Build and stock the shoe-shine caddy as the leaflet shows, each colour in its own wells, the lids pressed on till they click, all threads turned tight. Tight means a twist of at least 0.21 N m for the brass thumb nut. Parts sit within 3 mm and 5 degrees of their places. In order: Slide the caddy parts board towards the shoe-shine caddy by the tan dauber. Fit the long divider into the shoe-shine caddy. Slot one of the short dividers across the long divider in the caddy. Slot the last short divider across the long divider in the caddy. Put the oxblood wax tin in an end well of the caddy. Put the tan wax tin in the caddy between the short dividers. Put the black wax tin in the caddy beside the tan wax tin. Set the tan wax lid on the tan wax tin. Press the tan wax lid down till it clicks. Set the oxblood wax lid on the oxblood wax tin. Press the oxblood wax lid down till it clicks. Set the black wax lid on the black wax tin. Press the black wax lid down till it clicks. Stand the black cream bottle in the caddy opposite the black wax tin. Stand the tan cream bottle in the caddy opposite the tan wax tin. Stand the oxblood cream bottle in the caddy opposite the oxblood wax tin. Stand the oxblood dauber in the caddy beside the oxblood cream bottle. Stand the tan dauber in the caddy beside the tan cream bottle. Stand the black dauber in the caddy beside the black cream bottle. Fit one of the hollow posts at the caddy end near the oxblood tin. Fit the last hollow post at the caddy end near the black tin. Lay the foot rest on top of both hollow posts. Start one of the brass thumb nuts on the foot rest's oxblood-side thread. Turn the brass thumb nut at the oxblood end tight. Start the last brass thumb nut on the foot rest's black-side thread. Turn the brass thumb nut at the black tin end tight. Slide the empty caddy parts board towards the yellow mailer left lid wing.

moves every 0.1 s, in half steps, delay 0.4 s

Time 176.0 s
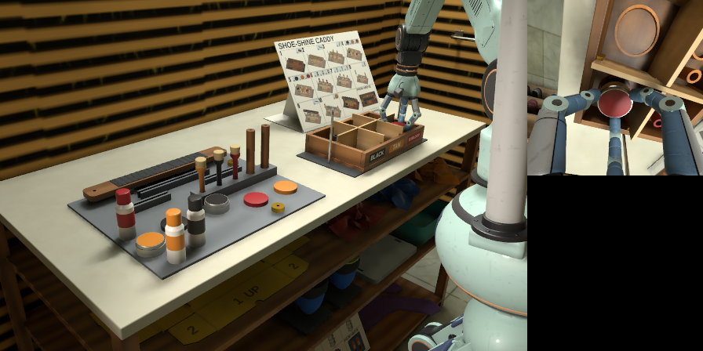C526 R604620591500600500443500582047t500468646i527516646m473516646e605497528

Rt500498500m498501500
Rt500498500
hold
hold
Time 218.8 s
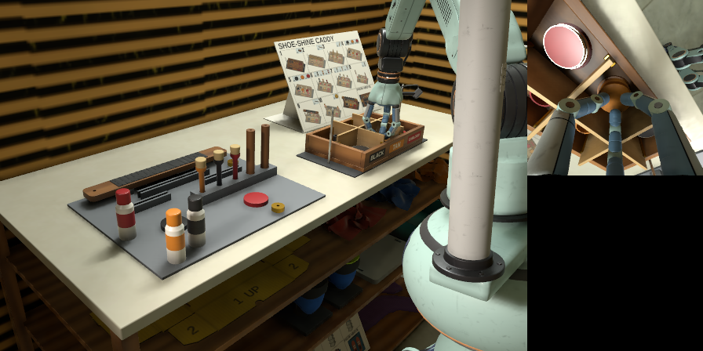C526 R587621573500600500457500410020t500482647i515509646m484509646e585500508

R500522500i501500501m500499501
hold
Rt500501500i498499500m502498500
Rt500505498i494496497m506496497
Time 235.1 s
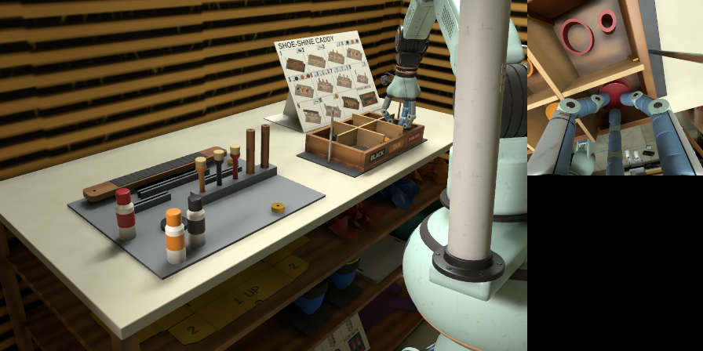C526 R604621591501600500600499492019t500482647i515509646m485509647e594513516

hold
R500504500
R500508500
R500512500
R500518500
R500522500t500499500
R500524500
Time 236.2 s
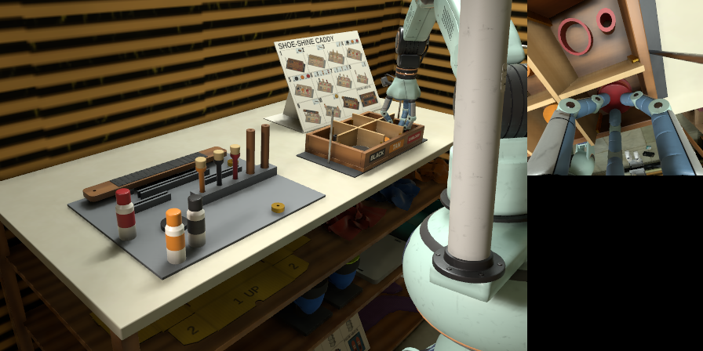C526 R605622591501600500600499492019t500483646i515509646m484509646e595515517

Rt500506498i491495496m509495496
R502496502t500507497i490494495m510494495
R506486501t500507498i491495496m509495496
R501470496t500502499i498498498m503498498
R491450486500498500500t500487503i511507503m489507503
R478442469500494500500t500475504i525515505m475515505
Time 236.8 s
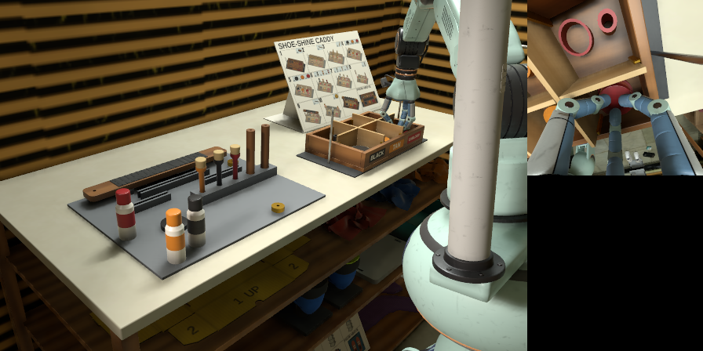C526 R604623591500600500600500492011t500485644i511506644m489507644e594515517

R464450446500492500500t500472504i528517505m472517505
R452466427498490500500t500480501
R442482415498488500500
R439492410498488500500i505503500
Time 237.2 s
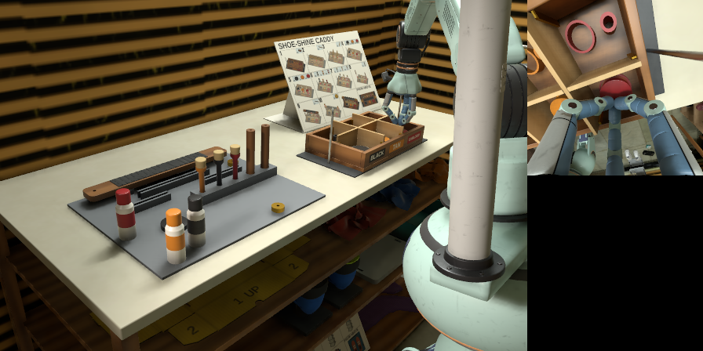C526 R604616590501600500600499493004t500487643i508504642m492504642e594510515

R439496412498488500500m498501500
R437496411498488500500t500499500
R435496409498488502500
R433498411500488502500
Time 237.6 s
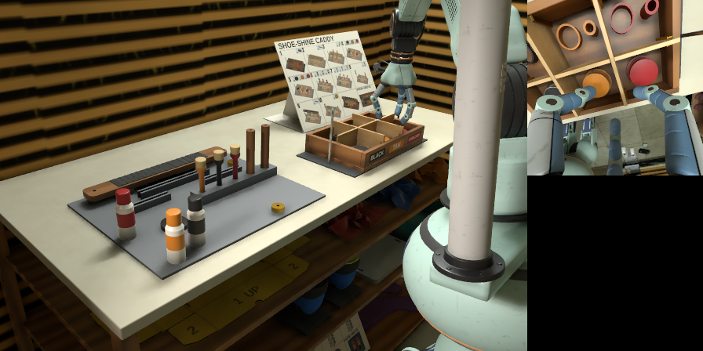C526 R596608578501600500600499499062t500461647i533519647m467520647e588495504

R432498413500488500500
R430498414498488500500
R430496416498488502500
R427496418498486502500
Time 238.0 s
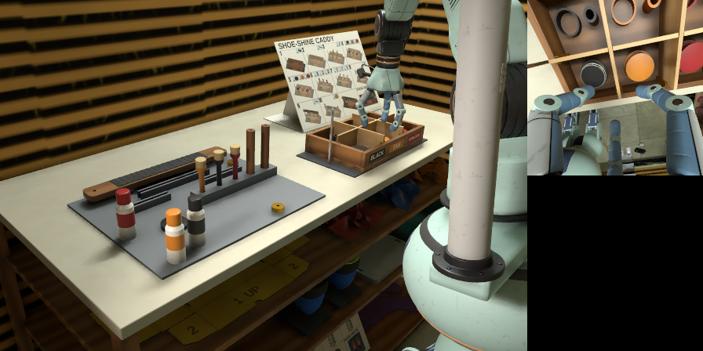C526 R580607555501600500600499510068t500458646i536521647m464521647e581485492

R424498421498486502500
R422498423498488502500
R422496425498488500500
R419496426498488500500
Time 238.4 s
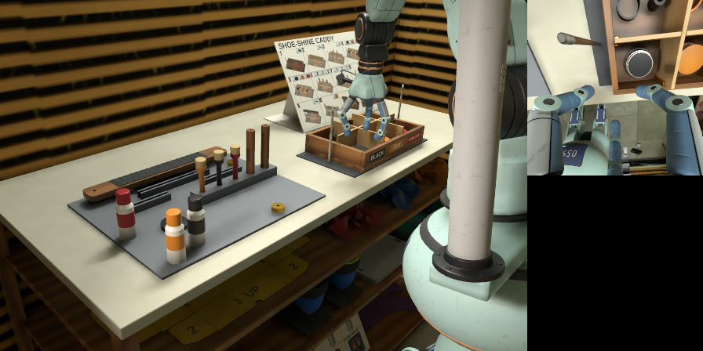C526 R565607537501600500598499519068t500458646i536521647m464521647e575478480

R416498430500488502500
R414498431500488502500
R414496433498488502500
R411496437498488502500
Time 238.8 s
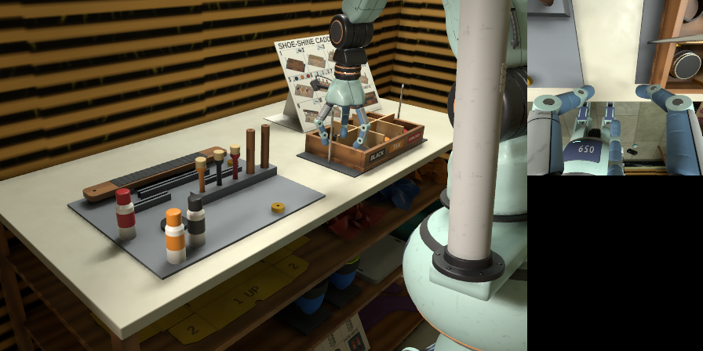C526 R548606519502600500596498529068t500458646i536521647m464521647e570474471

R409498438498488502500
R406498440498488502500
R406496442500488502500
R403496443500488502500
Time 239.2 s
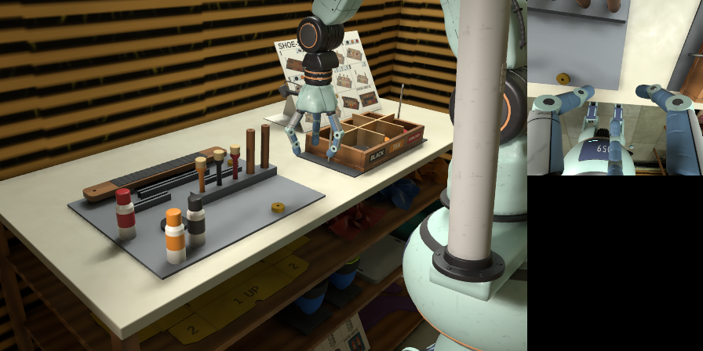C526 R531605506502600500593498537068t500458646i536521647m464521647e564473464

R403496447498488502500
R402498449498488502500
R402500449500488502500
R402504451500486502500
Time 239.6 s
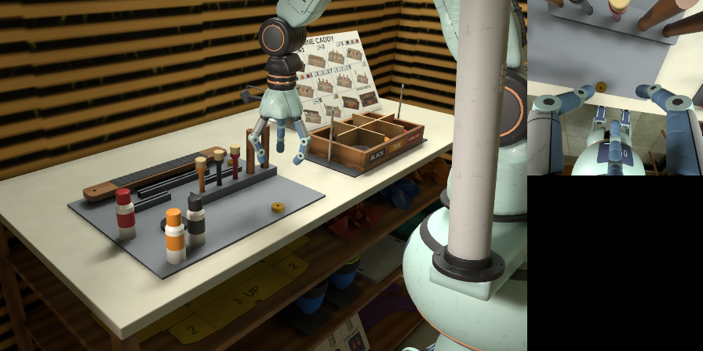C526 R511605492502600500589499545068t500458646i536521647m464521647e556475461

R402512451498486500500
R405522454498488500500
R411536457500488502500
R426548464500490502500
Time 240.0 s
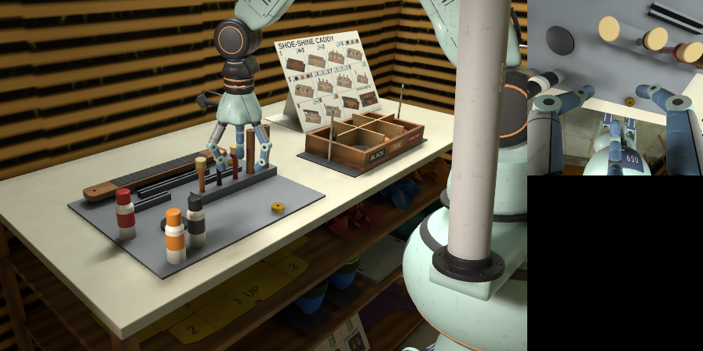C526 R490604480501600500585499553068t500458646i536521647m464521647e545480458

R444556474500492502500
R464558486500492502500
R479554494500492502500
R491542496
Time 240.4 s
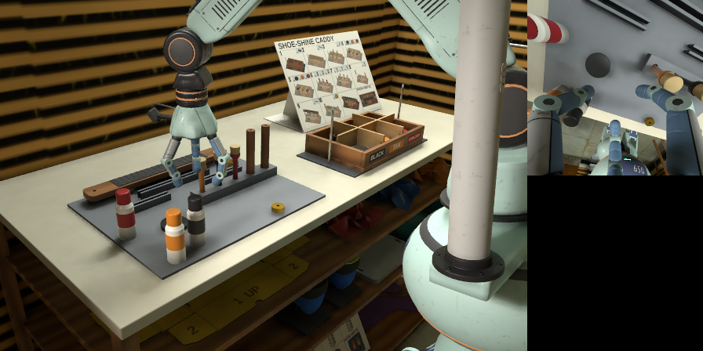C526 R466609469502600500578498562068t500458646i536521647m464521647e531490455

R496530497
R500518500
hold
hold
